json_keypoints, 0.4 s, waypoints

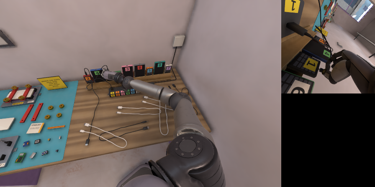R 699 -196 987, 94 -24 -25, 30 92 25, 0, tips 16 36 86, 16 48 92, 6 37 59, -8 35 52. Base. Head -35 52. Camera 111 -46 1483, 50 -36 -79, -58 -81 0
{"arm": {"points": [586.7, -167.3, 1017.1, 696.2, -205.2, 984.5, 702.2, -186.8, 989.6], "thumb": [16.0, 36.1, 85.5], "index": [16.3, 48.1, 92.0], "middle": [5.5, 36.7, 59.3], "ring": [-8.4, 34.6, 51.8]}, "base": [0.0, 0.0, 0.000], "head": [-0.620, 0.909]}

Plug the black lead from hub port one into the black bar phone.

{"arm": {"points": [590.6, -168.6, 1062.7, 685.6, -215.0, 1004.2, 694.6, -187.9, 1004.3], "thumb": [14.8, 24.3, 90.7], "index": [14.3, 55.1, 92.0], "middle": [5.5, 36.6, 61.8], "ring": [-8.4, 33.6, 55.8]}, "base": [0.1, 0.2, 0.000], "head": [-0.618, 0.908]}
